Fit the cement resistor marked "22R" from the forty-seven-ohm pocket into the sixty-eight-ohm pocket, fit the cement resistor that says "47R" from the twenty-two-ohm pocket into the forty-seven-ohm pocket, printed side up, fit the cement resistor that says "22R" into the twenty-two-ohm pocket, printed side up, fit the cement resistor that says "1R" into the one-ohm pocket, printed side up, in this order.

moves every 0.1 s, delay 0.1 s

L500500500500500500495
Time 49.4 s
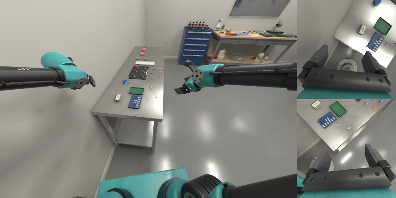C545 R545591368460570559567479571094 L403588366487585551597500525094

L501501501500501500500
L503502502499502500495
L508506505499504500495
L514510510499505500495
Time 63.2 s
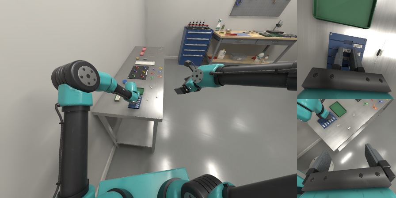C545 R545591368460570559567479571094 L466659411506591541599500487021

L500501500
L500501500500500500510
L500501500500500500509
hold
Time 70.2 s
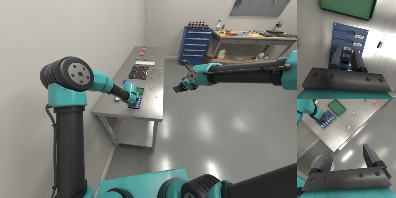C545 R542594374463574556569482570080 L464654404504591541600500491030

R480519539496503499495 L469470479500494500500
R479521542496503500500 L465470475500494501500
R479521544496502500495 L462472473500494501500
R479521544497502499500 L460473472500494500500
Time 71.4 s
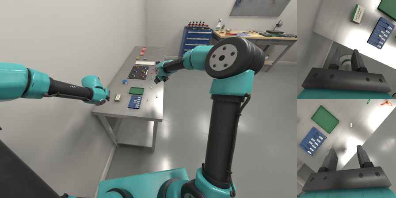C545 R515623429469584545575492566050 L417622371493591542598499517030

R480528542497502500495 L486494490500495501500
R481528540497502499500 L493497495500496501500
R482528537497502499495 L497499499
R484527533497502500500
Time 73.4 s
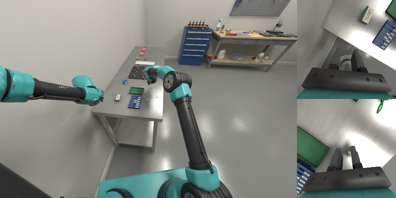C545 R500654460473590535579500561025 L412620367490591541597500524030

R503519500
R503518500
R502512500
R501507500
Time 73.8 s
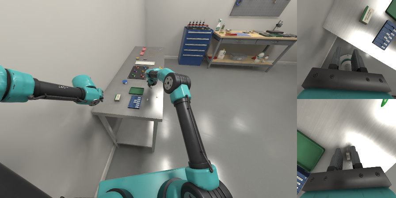C545 R501661460473590534579500561025 L412620367490591541597500524030

hold
R500501500
R500501500500500500495
hold
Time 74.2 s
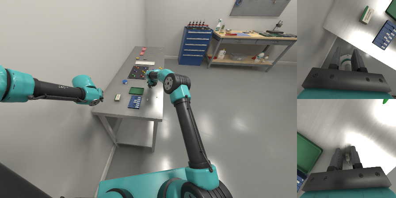C545 R501663460473590534579500561025 L412620367490591541597500524030

R500500500500500500495
R500500500500500500495
R500500500500500500495
R500500500500500500495
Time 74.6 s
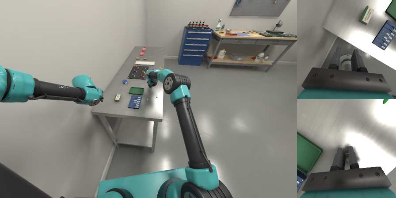C545 R501663460473590534579500561012 L412620367490591541597500524030

R500500500500500500497
R500500500500500500497
hold
hold
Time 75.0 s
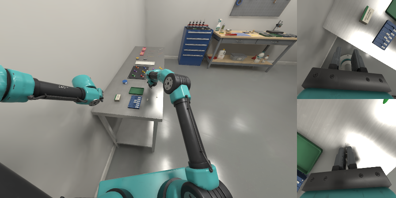C545 R501663460473590534579500561008 L412620367490591541597500524030

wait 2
R500497500
R500493499
R498487496
R495483491
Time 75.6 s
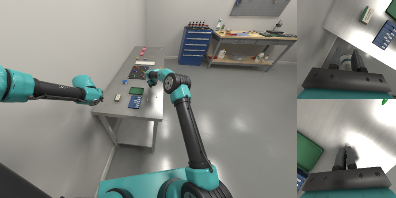C545 R501660459473590534579500561008 L412620367490591541597500524030

R490482483501495500500
R485485473502489499500
R479487464502486499500
R474490456502485499500
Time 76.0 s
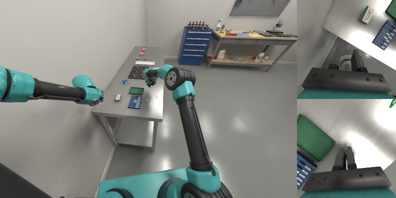C545 R495653448470589533570498571008 L412620367490591541597500524030

R472493453503485499500
R473496452503486499500
R472498451502486499500
R472500451502486500500
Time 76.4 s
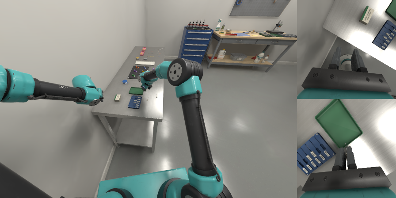C545 R482651427464589530553493584008 L412620367490591541597500524030

R473502451502486500500
R473504451502486500500
R474505454502486500500
R475506456502486500500
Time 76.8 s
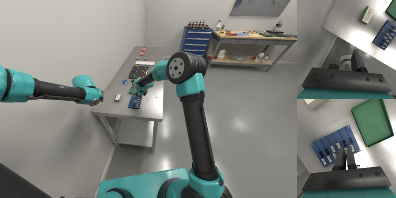C545 R472652409459588526537490592008 L412620367490591540597500524030

R480506463502486500500
R484507471502487500500
R488507479501490501500
R492506486501492501500
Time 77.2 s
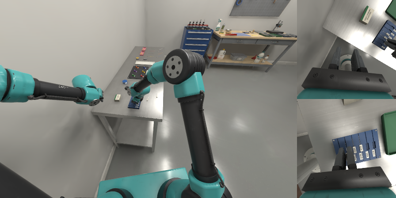C545 R463655393454587520517487598008 L412620367490591541597500524030

R495506491
R497507494
R498505497
R499502499
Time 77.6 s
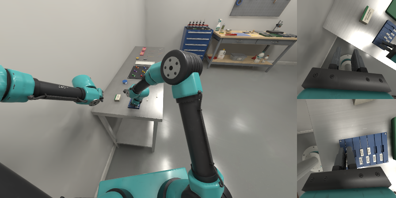C545 R461657390453586518513486598008 L412620367490591541597500524030

R500501500
hold
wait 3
R499501501
R497502501500500499500
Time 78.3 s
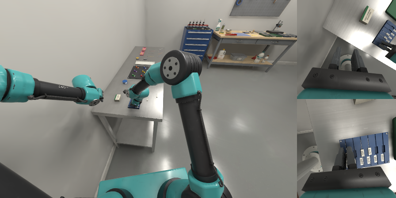C545 R461658390453586518513486598008 L412620367490591541597500524030

hold
R499501500
hold
R500502500
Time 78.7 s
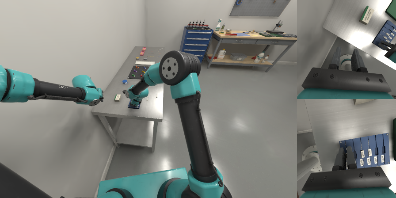C545 R461658390454587518513486598008 L412620367490591541597500524030

R500503500
R501503499
R501502499499500500500
R500501500497500499500
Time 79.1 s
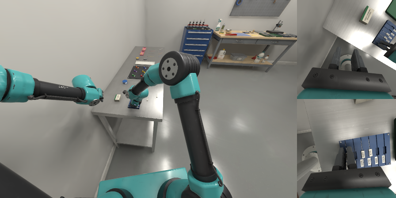C545 R461659390454587518513486598008 L412620367490591541597500524030

R499502501493500498500
R499503501491500498500
R500504501492500498500
R500503501494500498500
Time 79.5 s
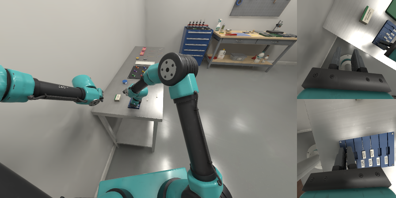C545 R461660391456589509513496599008 L412620367490591541597500524030

hold
R500500500499500500500
hold
hold
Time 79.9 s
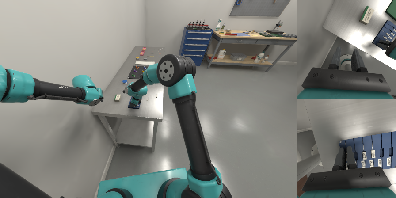C545 R461661391457590505513500599008 L412620367490591541597500524030

R500500501500500500506
hold
hold
hold
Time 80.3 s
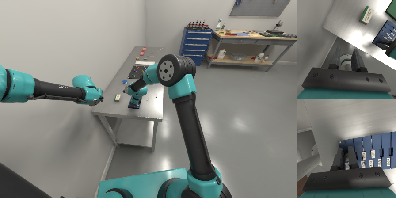C545 R461661391457590505513500599014 L412620367490591541597500524030

hold
R500498500
R501496500
R502489499500501500500
R506482499500503500500
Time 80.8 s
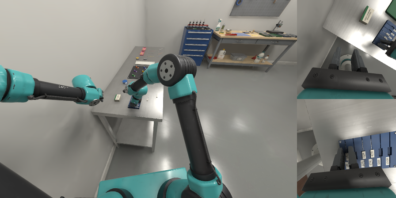C545 R461659391457590506513500599014 L412620367490591541597500524030

R516474498500504500500
R526471496500504500500
R537471494500505500500
R544475492500505500500
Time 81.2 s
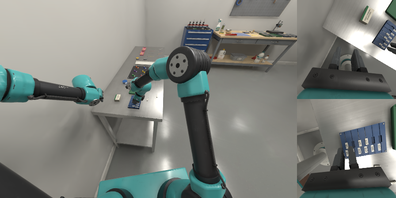C545 R472647389457590509520500598014 L412620367490591541597500524030

R545480492500505500500
R542486493499504499500
R534490495499504499500
R528493496500504500500
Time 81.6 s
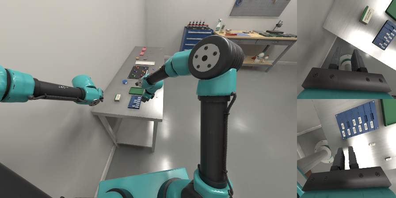C545 R490640386458590511527500596014 L412620367490591541597500524030

R517496497500504500500
R510498498500503500500
hold
R501500500
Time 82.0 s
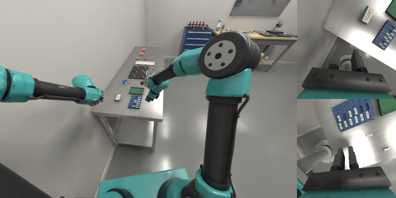C545 R495638385459590513530500595014 L412620367490591541597500524030

hold
hold
hold
R500500500
